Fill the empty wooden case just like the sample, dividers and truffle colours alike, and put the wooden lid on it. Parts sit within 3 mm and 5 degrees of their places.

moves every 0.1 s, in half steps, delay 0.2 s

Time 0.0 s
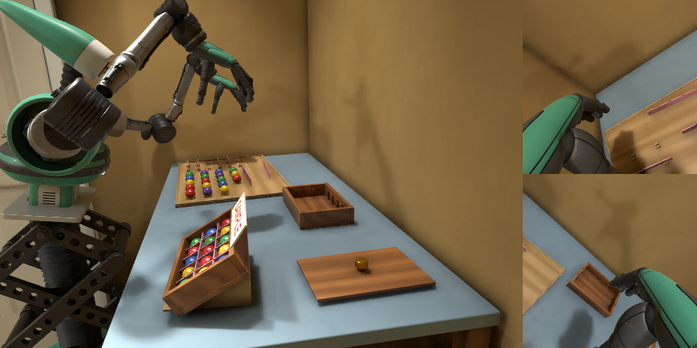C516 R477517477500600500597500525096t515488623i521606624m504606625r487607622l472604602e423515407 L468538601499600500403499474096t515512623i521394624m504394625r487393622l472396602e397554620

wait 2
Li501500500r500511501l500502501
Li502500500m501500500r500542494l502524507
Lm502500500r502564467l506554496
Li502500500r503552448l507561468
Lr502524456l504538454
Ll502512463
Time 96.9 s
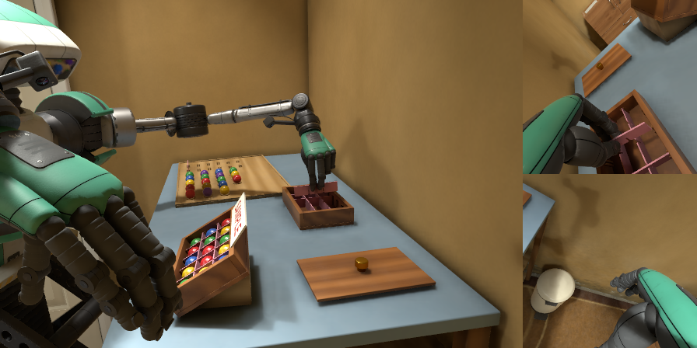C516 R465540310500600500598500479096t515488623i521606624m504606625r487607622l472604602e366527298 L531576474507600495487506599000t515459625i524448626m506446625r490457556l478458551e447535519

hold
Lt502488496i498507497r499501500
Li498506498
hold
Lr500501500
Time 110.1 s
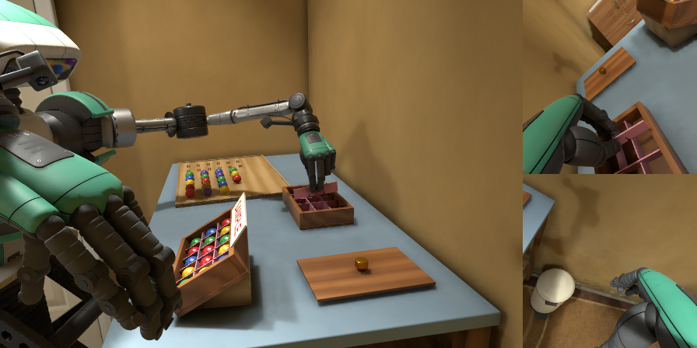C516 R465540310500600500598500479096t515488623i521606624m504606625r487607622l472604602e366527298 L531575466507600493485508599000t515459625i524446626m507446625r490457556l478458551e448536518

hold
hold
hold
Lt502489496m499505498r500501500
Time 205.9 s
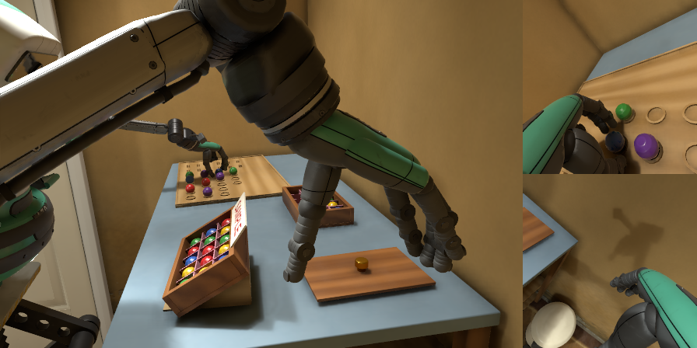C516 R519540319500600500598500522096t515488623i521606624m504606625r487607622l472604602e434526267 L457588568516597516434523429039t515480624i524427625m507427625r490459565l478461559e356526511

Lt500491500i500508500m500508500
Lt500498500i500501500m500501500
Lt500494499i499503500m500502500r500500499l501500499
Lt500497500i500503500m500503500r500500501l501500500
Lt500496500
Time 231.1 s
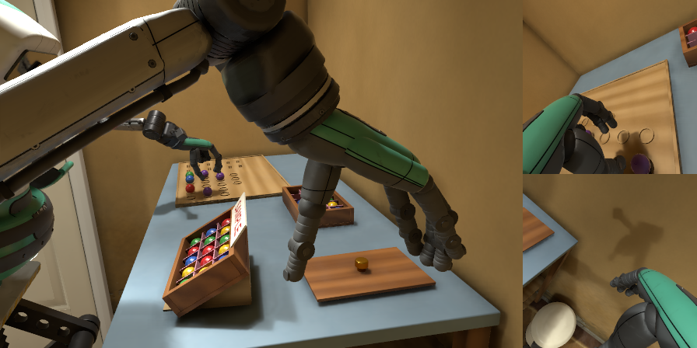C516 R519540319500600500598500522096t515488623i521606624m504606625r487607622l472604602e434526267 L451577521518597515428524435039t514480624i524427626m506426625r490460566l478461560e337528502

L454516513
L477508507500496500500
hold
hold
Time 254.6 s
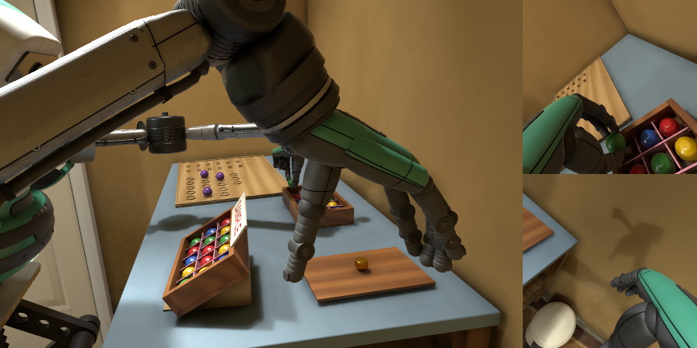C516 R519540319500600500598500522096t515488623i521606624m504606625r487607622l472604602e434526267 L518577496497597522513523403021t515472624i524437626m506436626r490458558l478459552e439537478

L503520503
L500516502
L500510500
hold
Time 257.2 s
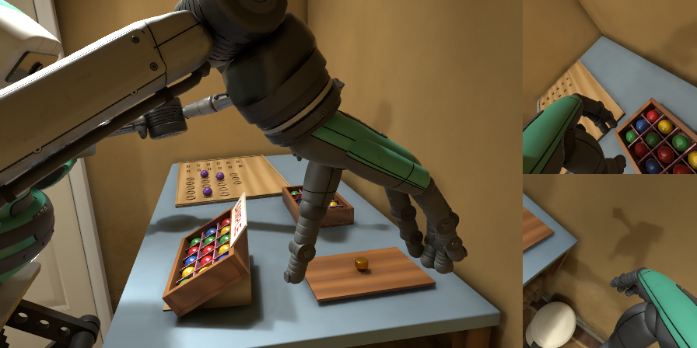C516 R519540319500600500598500522096t515488623i521606624m504606625r487607622l472604602e434526267 L522556484500600500497500400038t515480624i524427626m506426626r490460566l479461559e439527477

L500502500500506500500
L501504498501514498500
L503506495503524497500
L504506493503532495500
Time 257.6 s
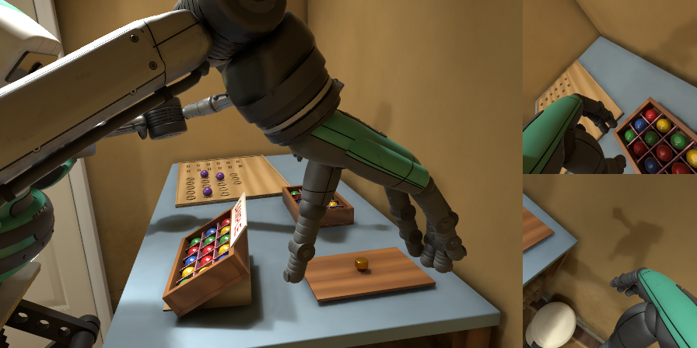C516 R519540319500600500598500522096t515488623i521606624m504606625r487607622l472604602e434526267 L522556483501600500492500400038t515480624i524427626m506426626r490460566l479461559e438528479

L505508495503538495500
L505510495503538495500
L506510492503538495500e475508533
L506510492503540493500e471506535
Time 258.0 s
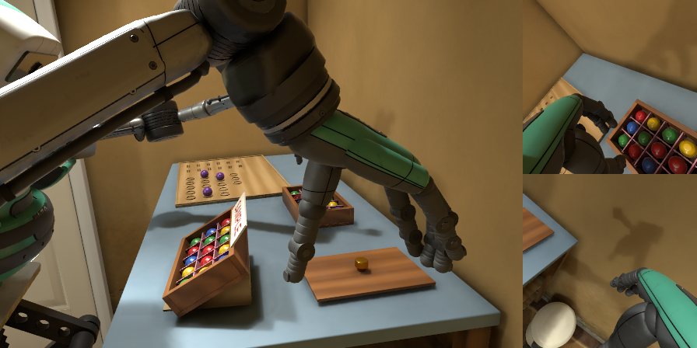C516 R519540319500600500598500522096t515488623i521606624m504606625r487607622l472604602e434526267 L523558482504600502469503405038t515480624i524427626m506426626r490460566l479461559e434530485

L504510493503540493500
L503512493505540495500
L504510493505540495500
L507510494503540495500
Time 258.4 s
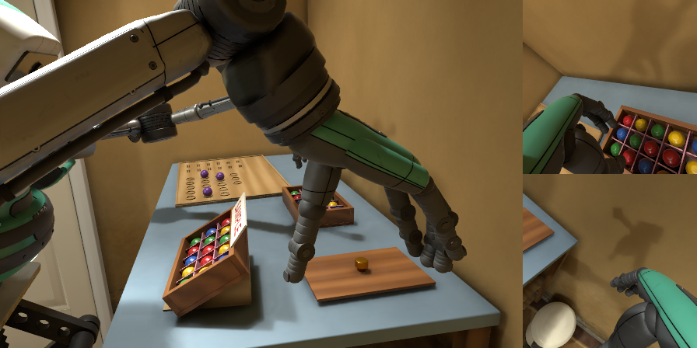C516 R519540319500600500598500522096t515488623i521606624m504606625r487607622l472604602e434526267 L525561481508600503444507418038t515480624i524427626m506426626r490460566l479461559e429532492

L505510495503538493500
L505510495503538493500
L505510495503540495500
L505510495503540495500
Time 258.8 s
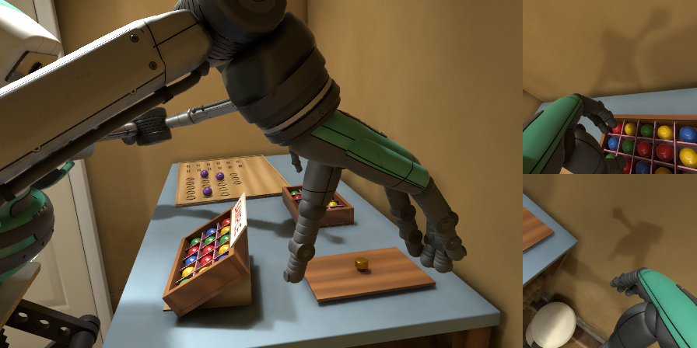C516 R519540319500600500598500522096t515488623i521606624m504606625r487607622l472604602e434526267 L526563479513599502424511436038t515480624i524427626m506426626r490460566l479461559e423535496

L505510495503540493500
L505512495503538493500e475506518
L505512495503538493500e477504516
L503512495503540495500
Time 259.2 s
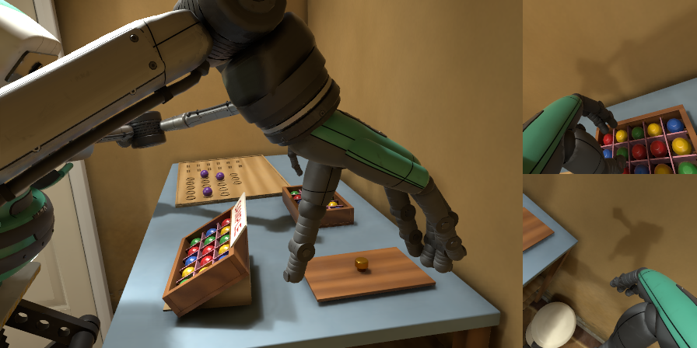C516 R519540319500600500598500522096t515488623i521606624m504606625r487607622l472604602e434526267 L527565478516599501409515461038t515480624i524427626m506426626r490460566l479461559e418537500

L503512495503540495500
L503512497503540495500
L505510497503538493500
L503512497503538493500
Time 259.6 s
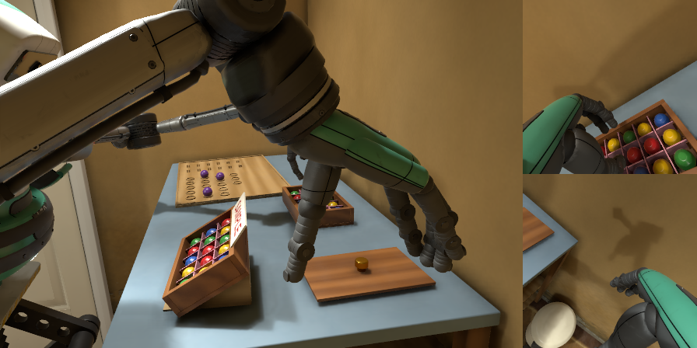C516 R519540319500600500598500522096t515488623i521606624m504606625r487607622l472604602e434526267 L528568477519598498403519488038t515480624i524427626m506426626r490460566l479461559e415539502

L503512495503540493500
L503512495505540495500
L505512497505536495500
L505512495503532495500
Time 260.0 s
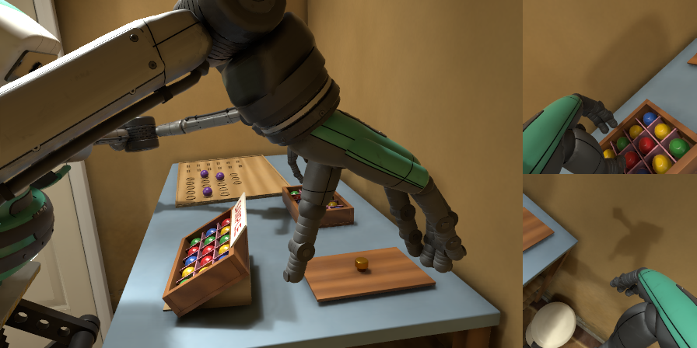C516 R519540319500600500598500522096t515488623i521606624m504606625r487607622l472604602e434526267 L529570476522597494404523515038t515480624i524427626m506426626r490460566l479461559e414541503

L506520492501522498500
L508526492
L506520492500504500500
hold
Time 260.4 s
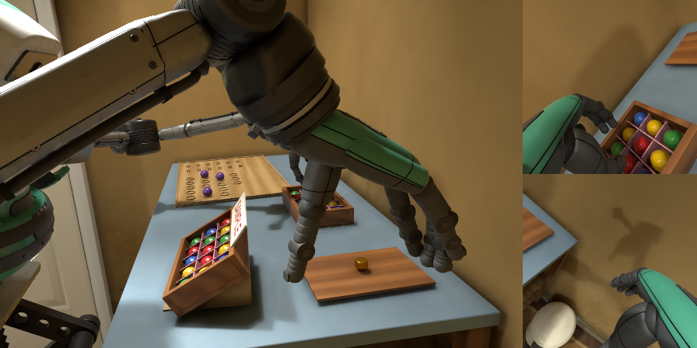C516 R519540319500600500598500522096t515488623i521606624m504606625r487607622l472604602e434526267 L531574475523597492408524531038t515480624i524427626m506426626r490460566l479461559e416543501

hold
hold
L496510501e495498505
L496522501e493504504
L496528501e495506503
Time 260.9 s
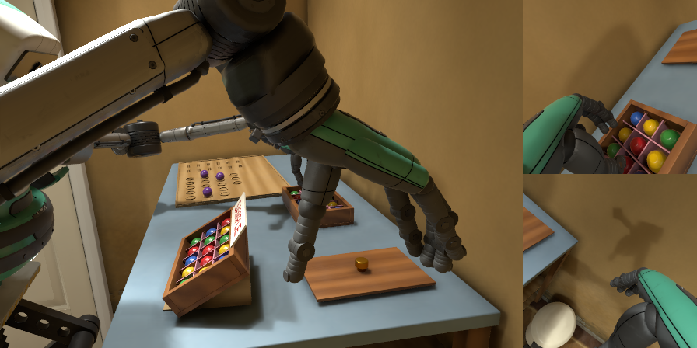C516 R519540319500600500598500522096t515488623i521606624m504606625r487607622l472604602e434526267 L531575474523597492408524531038t515480624i524427626m506426626r490460566l479461559e416543501

L498522500
L498514500
L498506500
L498502500
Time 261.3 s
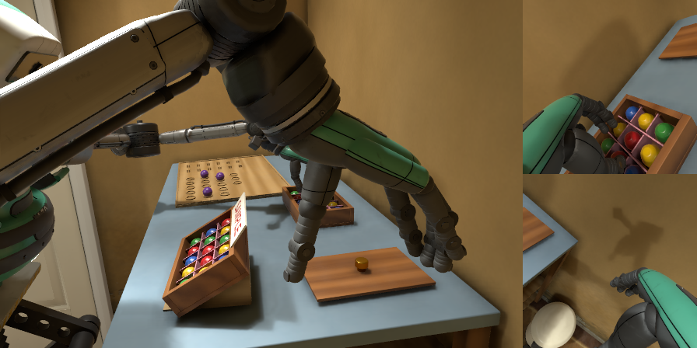C516 R519540319500600500598500522096t515488623i521606624m504606625r487607622l472604602e434527267 L530581474523597492408524531038t515480624i524427626m506426626r490460566l479461559e415545501

L498502500
L498504500
L496504501
L496504501
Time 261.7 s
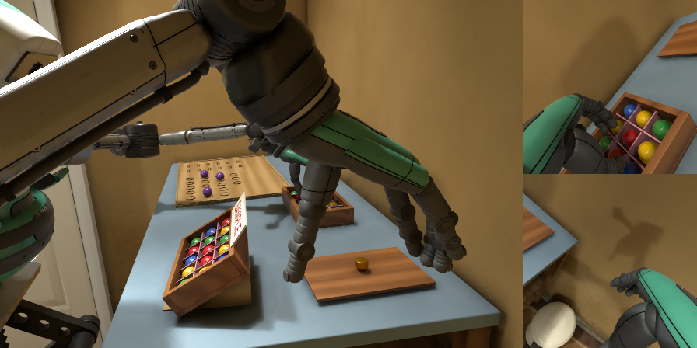C516 R519540319500600500598500522096t515488623i521606624m504606625r487607622l472604602e434526267 L530581474523597492408524531038t515480624i524427626m506426626r490460566l479461559e414545502

hold
L498500500
hold
L498498500
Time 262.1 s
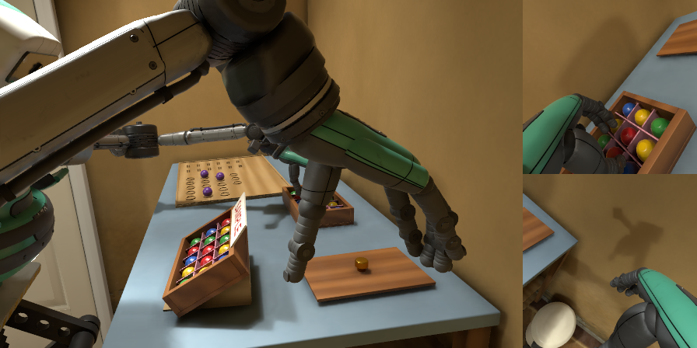C516 R519540319500600500598500522096t515488623i521606624m504606625r487607622l472604602e434526267 L529582474523597492408524531038t515479624i524427626m506426626r490460566l479461559e414545502

L500496500
L500494500
L500490500
L498480500
L498472500
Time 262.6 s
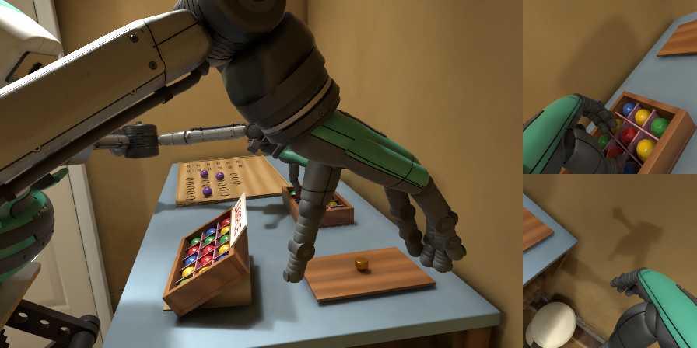C516 R519540319500600500598500522096t515488623i521606624m504606625r487607622l472604602e434526267 L529581474523597492408524531038t515479624i524427626m506426626r490460566l479461559e414545502

L500470500
L500474500
L500484500
hold
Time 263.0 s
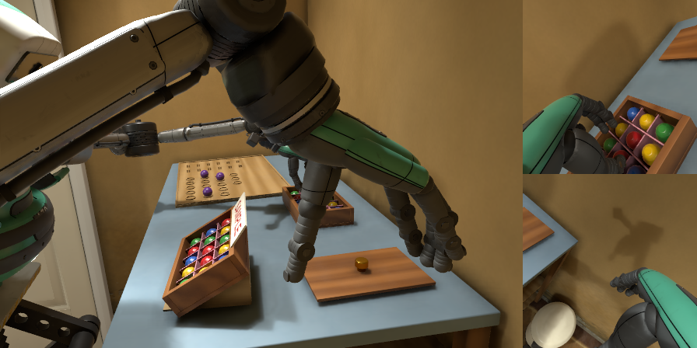C516 R519540319500600500598500522096t515488623i521606624m504606625r487607622l472604602e434526267 L529576475523597492408524531038t515479624i524427626m506426626r490460566l479461559e414543502

hold
L499484496
L499472488
L503472462500500502500
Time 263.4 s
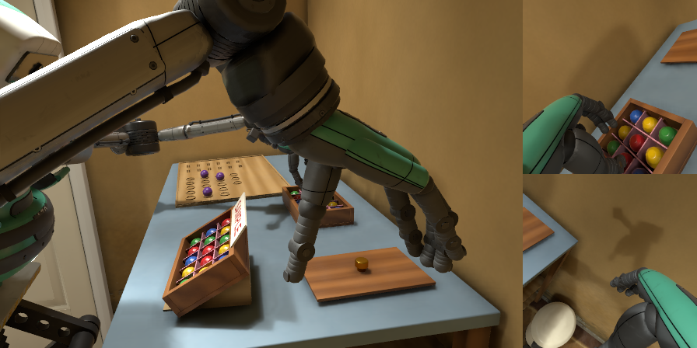C516 R519540319500600500598500522096t515488623i521606624m504606625r487607622l472604602e434526267 L529573474523597492408524531038t515479624i524427626m506426626r490460566l479461559e414543502

L509482434501498506500
L513488409502498508500
L515490396504498509500e547482464
L515494390504500509500e552480457
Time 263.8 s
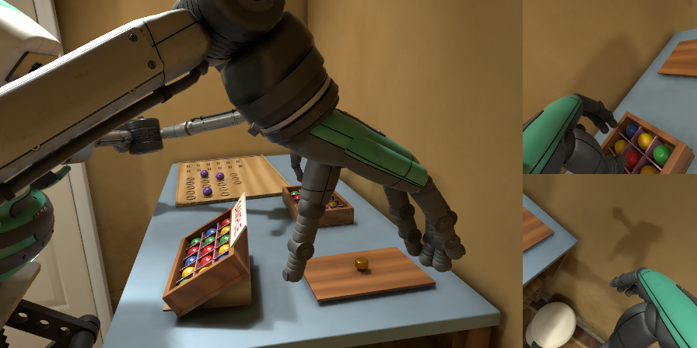C516 R519540319500600500598500522096t515488623i521606624m504606625r487607622l472604602e434526267 L531570463520598493407521531038t515479624i524427626m506426626r490460566l479461559e420541499

L515492390504500509500
L515498390502498510500
L515502390502498510500
L515508390504498509500
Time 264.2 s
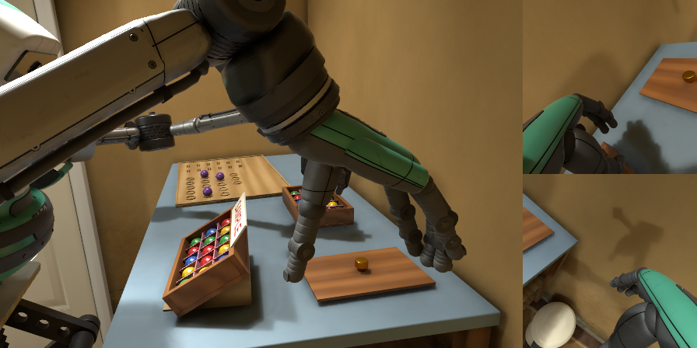C516 R519540319500600500598500522096t515488623i521606624m504606625r487607622l472604602e434526267 L534569441513599495406514530038t515479624i524427626m506426626r490460566l479461559e431538489

L515512390504500509500e551488426
L515520390504500509500e545490422
L515526396502498510500e540494417
L512532405502498508500
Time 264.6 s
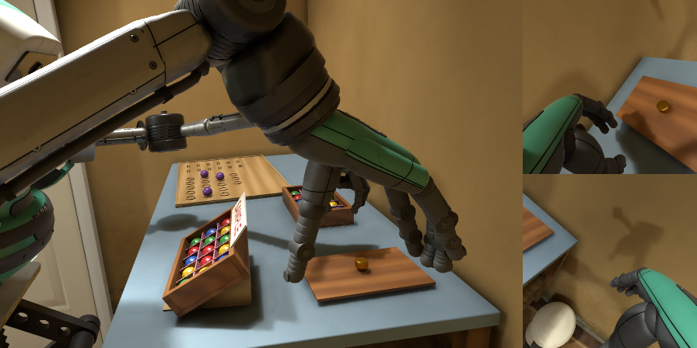C516 R519541319500600500598500522096t515488623i521606624m504606625r487607622l472604602e434527267 L537572419506600498405506530038t515479624i524427626m506426626r490460566l479461559e441536474

L511532417503498505500
L508528437503500503500
L506520457500500502500
L503510479
